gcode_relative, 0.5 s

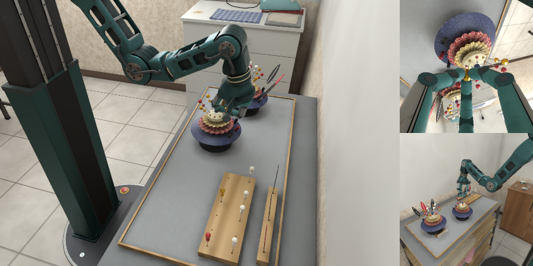R 493 37 182, -30 43 -85, -78 41 48, 7, tips 0 -11 152, 11 6 152, -10 6 152. Base. Camera 638 -674 675, -24 74 -63, 95 30 -1

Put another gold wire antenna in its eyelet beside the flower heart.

G91 G1 X-2.6 Y3.2 Z-6.2 A0.0 B0.0 C0.0 S0.0
M100 (thumb) 0.0 -8.5 4.3
M100 (index) 11.2 6.0 6.3
M100 (middle) -11.3 6.6 6.8
